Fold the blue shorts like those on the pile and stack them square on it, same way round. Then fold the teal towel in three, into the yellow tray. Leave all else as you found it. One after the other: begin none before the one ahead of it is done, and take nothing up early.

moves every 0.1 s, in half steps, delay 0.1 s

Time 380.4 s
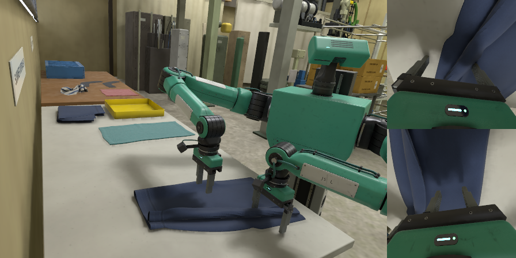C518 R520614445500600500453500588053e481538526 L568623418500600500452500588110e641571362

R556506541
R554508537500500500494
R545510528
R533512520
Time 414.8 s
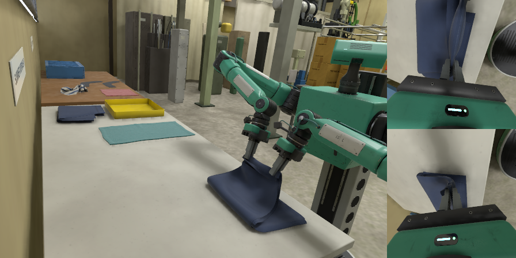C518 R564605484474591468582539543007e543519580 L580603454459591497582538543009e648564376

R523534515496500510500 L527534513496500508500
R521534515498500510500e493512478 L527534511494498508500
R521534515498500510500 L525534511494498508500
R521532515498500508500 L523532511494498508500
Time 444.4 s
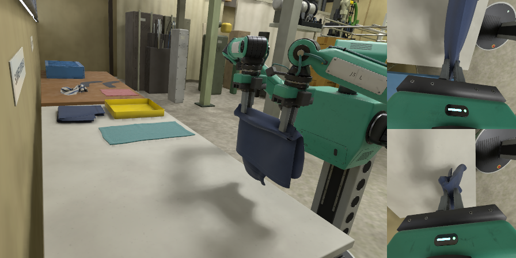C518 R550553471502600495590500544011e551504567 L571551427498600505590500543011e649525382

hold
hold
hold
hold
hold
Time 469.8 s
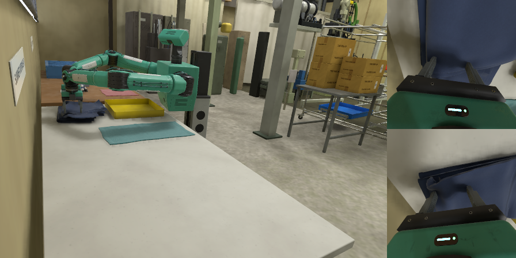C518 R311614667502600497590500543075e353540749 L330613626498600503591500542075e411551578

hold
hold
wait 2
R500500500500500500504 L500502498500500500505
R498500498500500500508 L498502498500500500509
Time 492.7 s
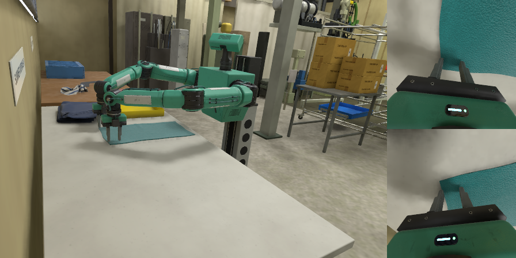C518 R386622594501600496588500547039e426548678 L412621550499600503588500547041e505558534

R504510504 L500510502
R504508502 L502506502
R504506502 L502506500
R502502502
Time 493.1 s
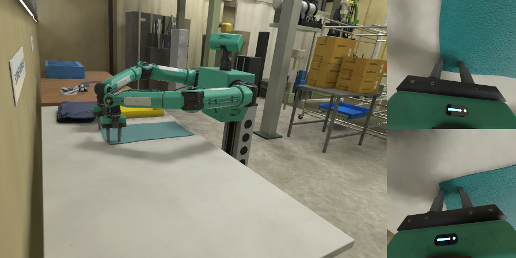C518 R386624594501600496588500547039e425549678 L411623550498600503588500547041e504559535

hold
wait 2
R504500502500500500496 L504504502500500500494
R506500502500500500490 L506502502500500500490
R506500504 L506502502
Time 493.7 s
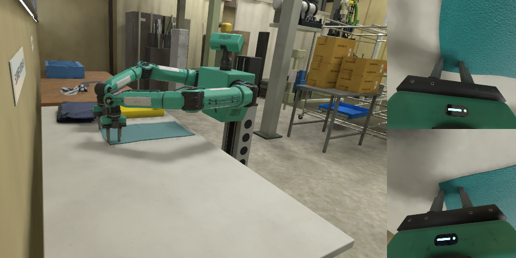C518 R387624594502600496588500547029e425549678 L412622550499600503588500547031e505559534

R506500504500500500495 L508502504500500500494
R508500504 L508502504
R508500504500500500495 L508502502500500500495
L508502502
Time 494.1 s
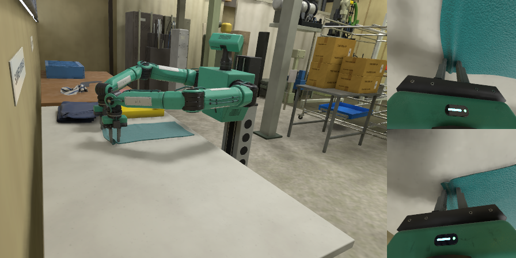C518 R388624595502600496588500547019e425548680 L413622551498600503588500547020e505559534

R506500502500498500495 L508502502500500500495
R508500502 L508502502
R508500504500500500495 L508502502500500500495
R506500504 L508502502
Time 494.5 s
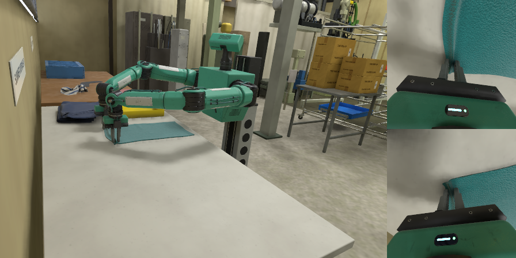C518 R389624595502600497588500547008e425548680 L414622551498600503588500547010e506559533

R506500504 L506502502
L506502502
hold
hold
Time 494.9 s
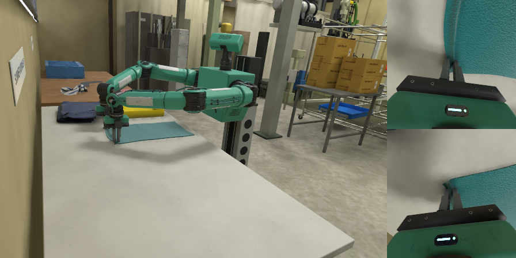C518 R389624596502600496588500547008e425548681 L414622551498600503588500547010e507559532

R502500500500500502495 L502502502500500500495
L504502502500500500495
R504500502
hold
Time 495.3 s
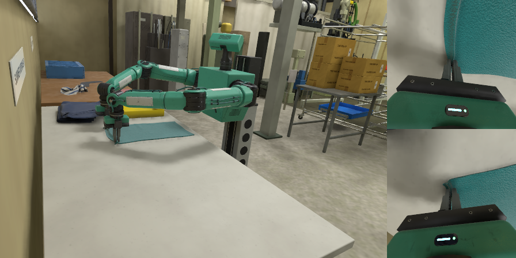C518 R389624595501600496588501547004e425547681 L415622552498600503588500547004e507559532

hold
L504502500500500500490
hold
L502502500
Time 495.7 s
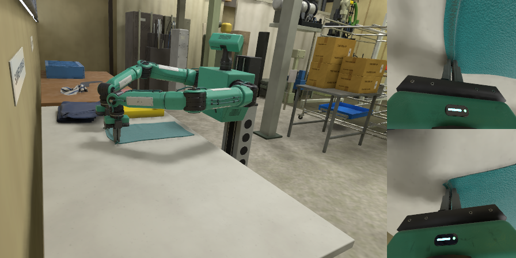C518 R390624596501600496588501547004e425547681 L415622552498600503588500547004e507559532

hold
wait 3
R502496502 L504500500
R502492502 L504496502
R504486504 L504488502
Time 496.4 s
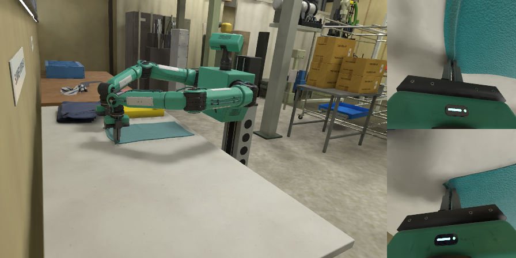C518 R390624596501600497588501547004e425547681 L415622552498600503588500547004e507559532

R506482504 L506482502
R508476504 L510476504500498502500
R510472506500500502500 L512474507498498502500
R514468509498500504500 L514470507498500502500
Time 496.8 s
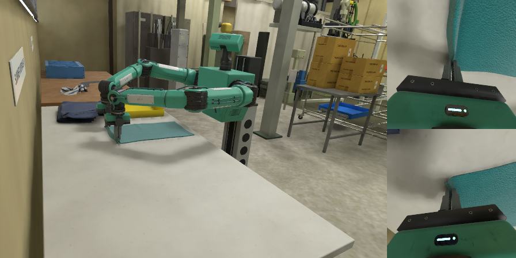C518 R391619597500600496588501547004e425544683 L416618553497600503588501547004e509556530

R517466511 L515466511498500504500e508478492
R519466513498500504500 L519464511498500504500
R523464513498500504500 L523464511498500504500
R527468515498500504500 L525468513498500506500
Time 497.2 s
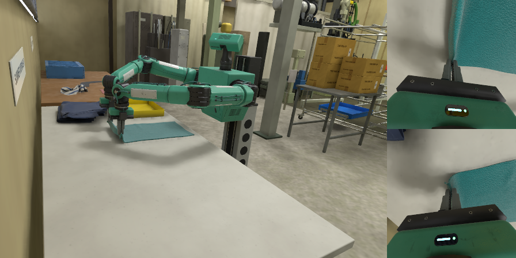C518 R395612599498600495588505547004e424538689 L420611555495600501588504547004e512551527

R527468515498500506500 L527468515498500506500
R529472517498500506500 L531472518498500506500
R531474520498500506500 L531474518496500506500
R533478520496500506500 L533476520496500506500
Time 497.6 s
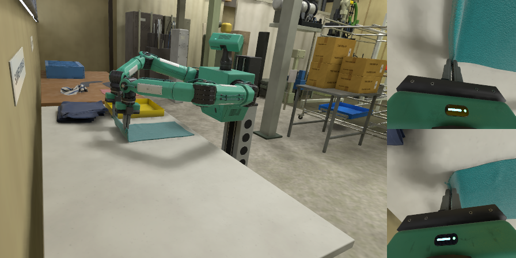C518 R401607602493600493588509547004e425533696 L426605558490600499588509547004e517548523

R535480520496500506500 L535480520498500506500e519486487
R537484520496500506500 L535482520498500508500e523484485
R537486522498500508500 L537484520496500508500
R537488522498500508500e507476522 L539490522496500508500
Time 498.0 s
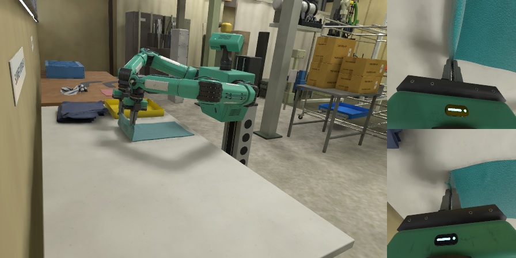C518 R408603607488599490587515547004e425528702 L433601562485599496587515547004e523544519

R537492522496500508500 L537492522496500508500
R539496522496500508500 L537496522496500508500
R539500522496500508500 L539498522496500508500
R537502522496500508500 L539502520496500508500
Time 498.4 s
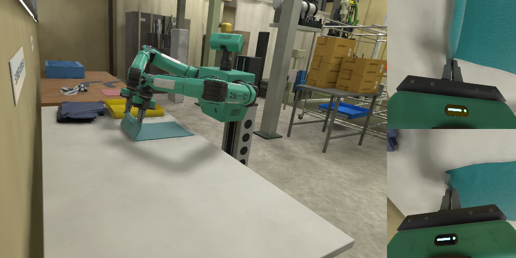C518 R416602611483598487586522546004e427524708 L441601567479598493586521546004e528543516

R537506522496500508500 L537506520496500508500
R537510522496500508500 L535510520496500510500e514496493
R535512520496500510500 L535512522496500510500
R533514518496500510500 L535514520496500510500
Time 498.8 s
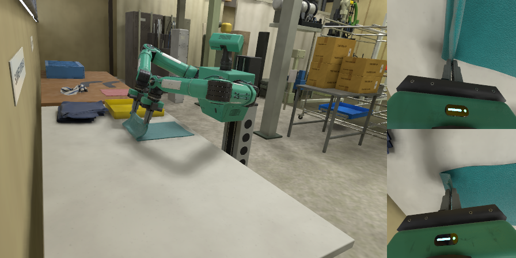C518 R424605615476596483585529545004e427523712 L449603571473596490585528545004e532543514

R531518518496500510500 L533516518496500510500
R529522517496500510500 L529520517496500510500
R529522517494500510500e500500502 L527522517496500510500
R525524515494500510500 L527524515494500510500
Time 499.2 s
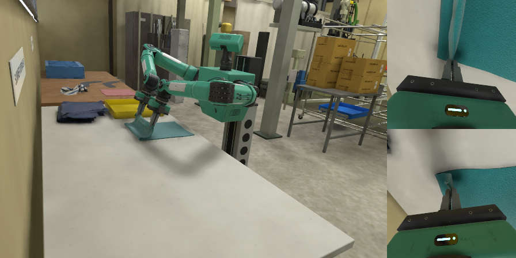C518 R430609619470593480582536544004e427522714 L455608575466593487582536544004e534544513

R523526515496500510500 L525526515494500510500
R521528513496500510500 L521528513494500510500
R517528511494500510500 L517528511496500510500
R514526509496500510500 L514526509496500510500
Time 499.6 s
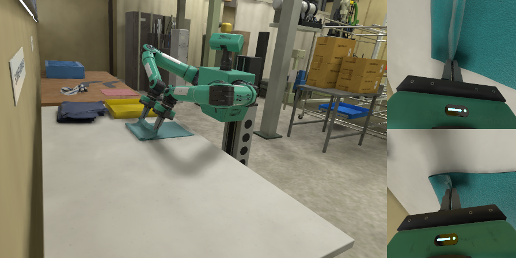C518 R434615621463590476579544542004e426525713 L460614578460590483580543543004e533548512

R510522506496500510500 L510522506496500510500
R508518504496500508500 L508516504496500508500
R508514504496500506500 L508514504496500506500
R504510502498500504500 L506510504498500504500e496502502
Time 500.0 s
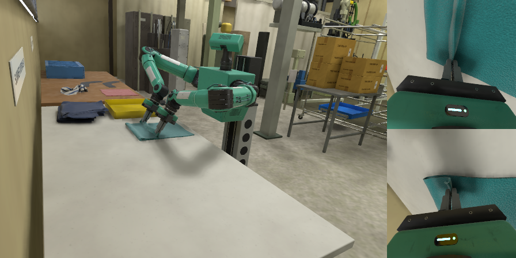C518 R436620623458587474577549541004e425528711 L461618578455587480577549541004e533551512

R502506502 L502506502498500504500
R502502502500500502500 L502502500
hold
hold
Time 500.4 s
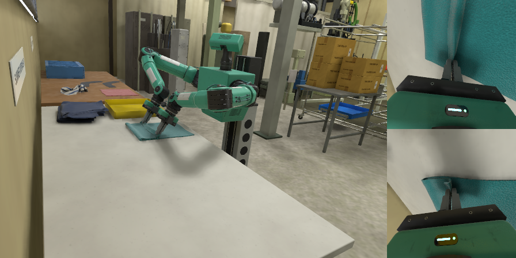C518 R436621623457586473576550541004e425529711 L461620579454587479576550541004e532551513

hold
hold
hold
R500498500e502494494
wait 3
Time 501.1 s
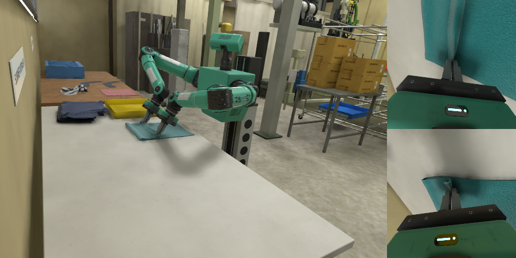C518 R436621623457586473576550541004e425528710 L461620579454587479576550541004e532551512

R504500502502500496510 L504498502502500496510
R508500504504500492522 L508498504504500492522
R510496504507500488500 L510496506507500488500
R512494507509500482514 L512494507509500482515
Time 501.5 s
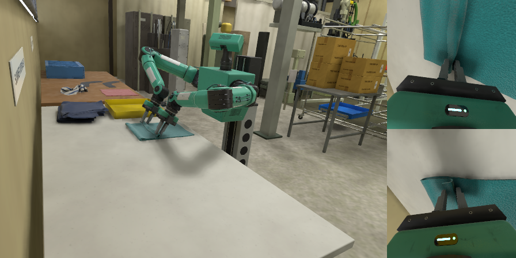C518 R437621623461589475578546542026e425527711 L462620579458589482578546542026e533550512

R512492507511500479500 L510492504511500479500
R510490506513500477515 L508490504513500477515
R504486502513500475500 L504488502513500475500
R498486500513500473513 L500486498513500473513
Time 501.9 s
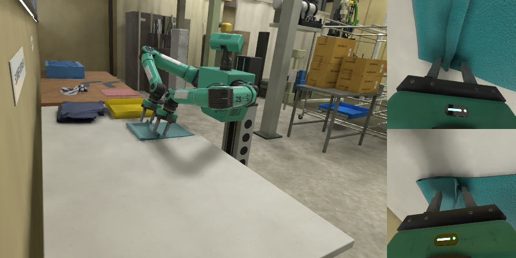C518 R439620624476596484584529545055e426526712 L464618580473596490585528545055e533549512

R492490498513500473500 L494490498515500473500
R490496496513500475504 L490494498513500475504
R490500494513500479500e495512482 L490500496511500479500
R492502496509500484500 L492504496509500484500
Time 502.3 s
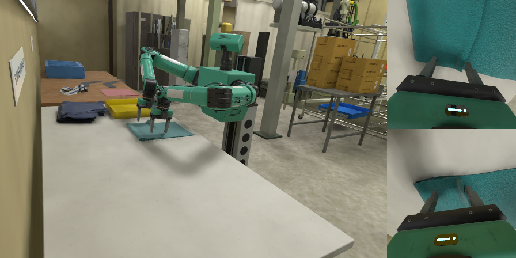C518 R437618623496600493588507547072e425528711 L462616579493600500588507547072e530550514

R496500498504500490500 L496502496504498492500
hold
L502498502500500500500
hold
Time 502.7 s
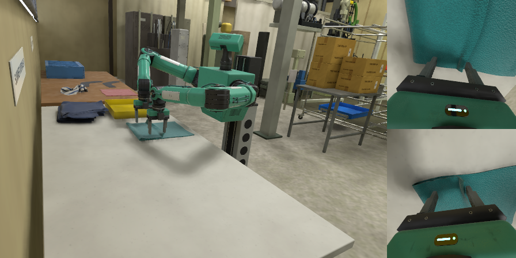C518 R436618623502600497588500547072e425529710 L461617579498600503588500547072e530550514

R502500500
hold
R504500502
R506500504 L506500502
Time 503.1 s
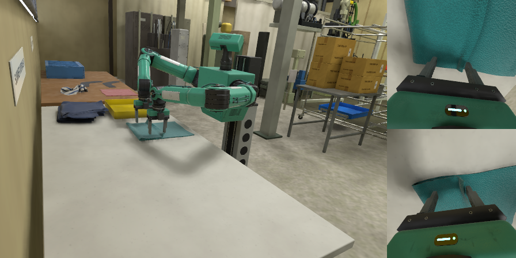C518 R436619622502600497588500547072e425530710 L461617579498600503588500547072e530551514

R510502506 L512502505
R514504509 L516506507
R517506511 L520508509e502496500
R521508513 L523508511e504496498
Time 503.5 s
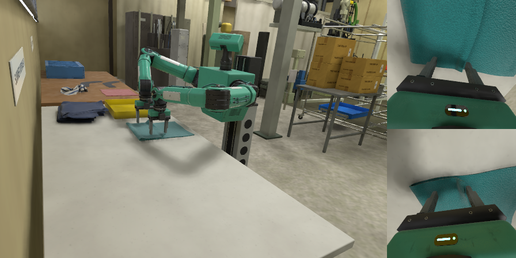C518 R438619624502600497588500547072e425530711 L464618580498600503588500547072e530550514

R525508515 L525506511e504502498
R525506515 L527506513e504510496
R525508515 L527506513e504510496
R525506515 L527506515e504504496
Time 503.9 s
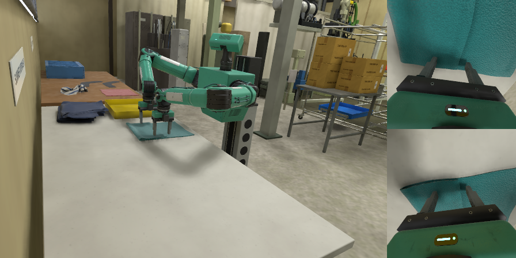C518 R443621627502600497588500547072e425529712 L469620582498600503588500547072e532551513

R527506515 L527506515
R529502515 L527504515
R529502515 L529502515
R527500513 L529500515
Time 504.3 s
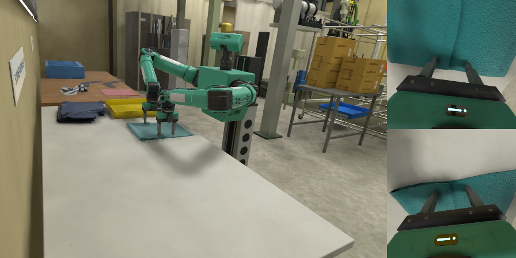C518 R449623630502600497588500547072e425529713 L474621585498600503588500547072e533552512

R527500513 L527498515
R529500515500500500496 L527498515500500500496
R525496515 L525494513
R521488513500500500496 L523488511500500500495
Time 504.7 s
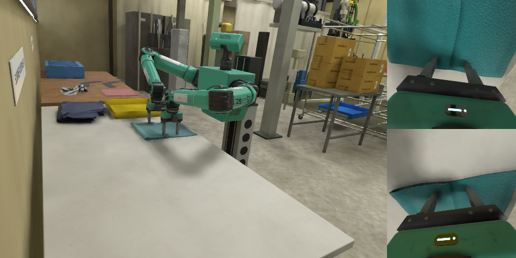C518 R454623633501600496588500547068e425529714 L480621588498600503588500547068e534552512

R519480511e508484502 L519478511
R518472509500500500495 L517472511500500498496e502482500
R520472509 L517474511e502480500
R519478511500500500497 L517480513500500500496
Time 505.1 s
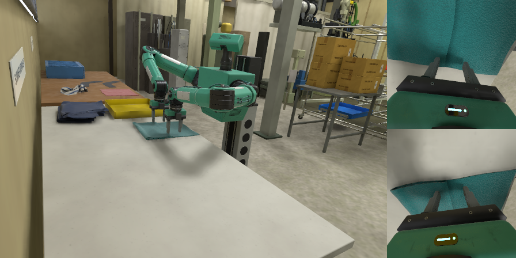C518 R458618635501600496588501547059e426525716 L484617590498600503588500547059e534548512

R521488511 L521488513
R523492513500500500496 L525492513500500500496
R525496515 L527496515
R529496515500500500496 L527496517500500500497
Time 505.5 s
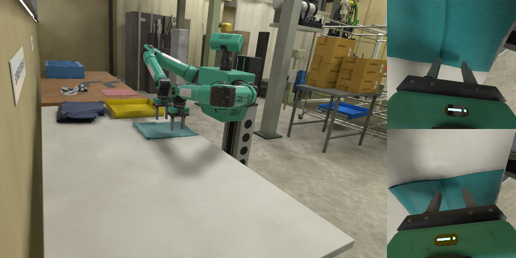C518 R463616637501600496588501547052e427523717 L489615593498600503588500548051e535547512

R529496515 L529496517
R529498515500500500497 L531496516500500500496
R529498515 L529496515
R529498515502500500497 L529498515
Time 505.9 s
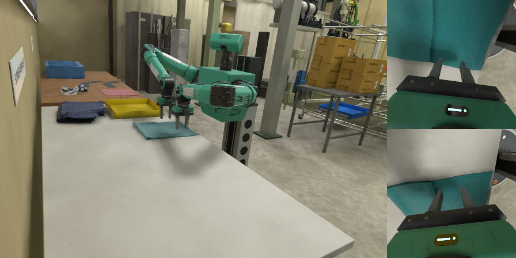C518 R469616641501600496588501547045e427523717 L495614596498600503588500548044e534547512

R527498515 L527498515
R525500513e500494496 L525500513500500500497
R523506511e498498494 L521506513
R521512511e496504492 L521512511
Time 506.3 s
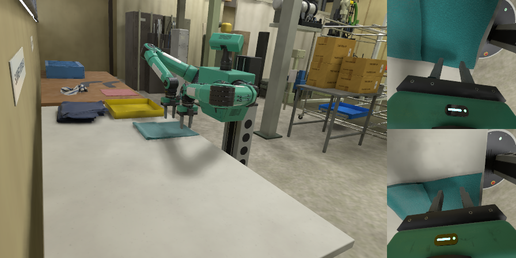C518 R474616644501600497588500547042e428522715 L500614599498600503588500548041e533547512

R518516509e494508490 L518516509
R514518507e494508490 L514516509
R510514504e494506494 L510514506
R508510504e494508498 L506510504
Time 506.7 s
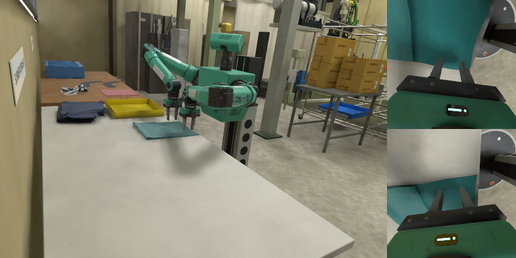C518 R477620645501600497588500547042e427523713 L503618601498600503588500548041e532549513

Re496504500 L504504502
hold
hold
R506500502 L506500502
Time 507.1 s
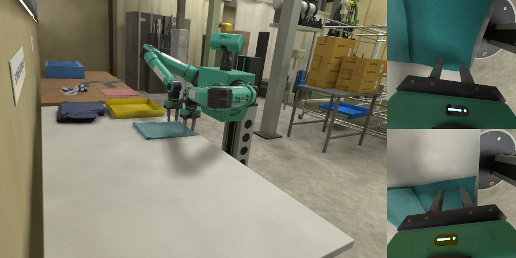C518 R478621646501600497588500547042e427523712 L504619601498600503588500548041e532550513

R510500504 L510500504
R518498507 L514498509498500498500e492492504
R522498507502500502500 L517498511
R522500507504500502500 L519500511496500498500
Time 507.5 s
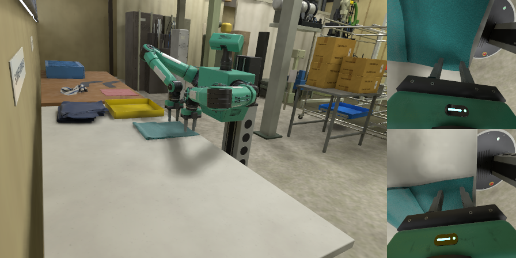C518 R480621646501600497588500547042e427523710 L506619603499600502588500548041e530549514

R522502507 L518500509
R520502507502500500500 L514500509498500500500
R518502507504500502500 L512502507496502500500
R512502505 L512504505496500498500
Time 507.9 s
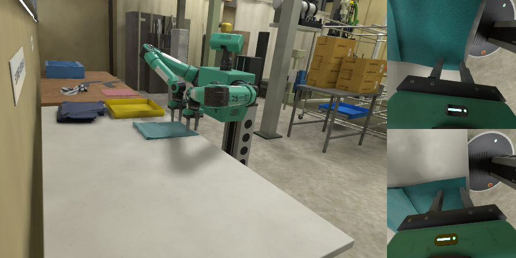C518 R484621648500600500588500547042e427522705 L509620604500600500588500547041e527548516

R508504504 L508506504498500498500
R506512504502500500500 L506510504
R506516504e499506484 L504514502
R504516502 L504514500
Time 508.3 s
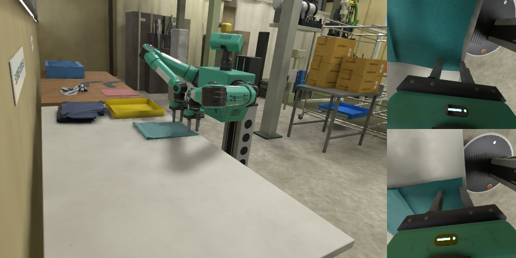C518 R486623649499600502588500547042e427523702 L510622605501600499588500547041e526550516

R502510500 L502510502
R502506500500500500497 L502506502500500500497
L502502502500500500496
hold
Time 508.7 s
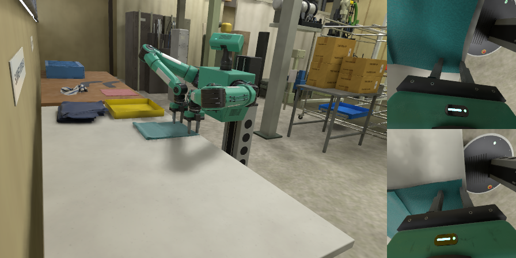C518 R486624649499600502588500547039e427524701 L510623605501600499588500547037e526551517

L500502500500500500503
hold
hold
R500506500500500500495 L498502500500500500494
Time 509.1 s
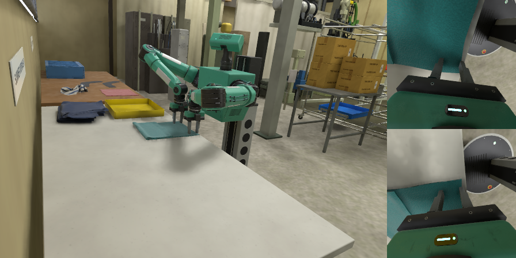C518 R486624649499600502588500547039e427524701 L510623605501600499588500547040e526551517

R498504498500500500490 L496502498500500500490
R496504498 L496502498
R494504498500500500495 L494502496500500500494
R492504496 L494502496
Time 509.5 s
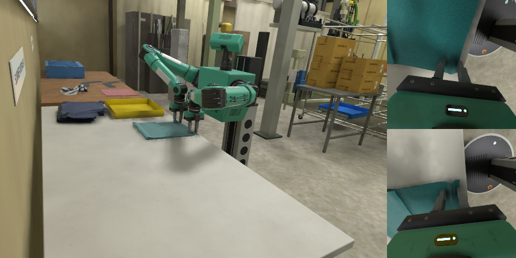C518 R485624648499600502588500547024e427524702 L510623605501600499588500547024e526551516

R492504496500500500494 L494502498500500500494
R494504498 L494502498
R494504498500500500495 L494502498500500500495
R494504498 L494502496
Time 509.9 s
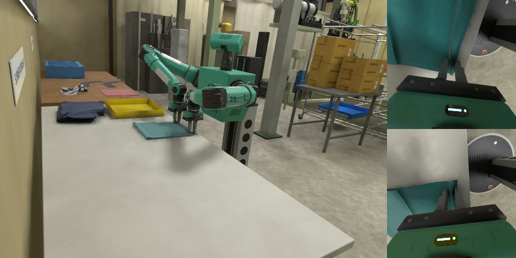C518 R484624647499600502588500547013e427524703 L508623604501600499588500547013e527551516

R494504498500500500496 L494502496500500500496
R494504498 L494502498
R494504498500500500495 L494502498500500500495
R494504498500500500495
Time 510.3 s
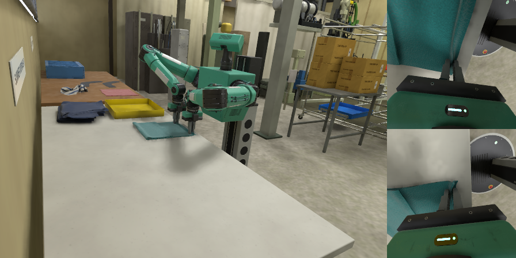C518 R483624647499600502588500547004e427524703 L507623603501600499588500547004e527551516

L498502498
hold
hold
R498504500500500502490
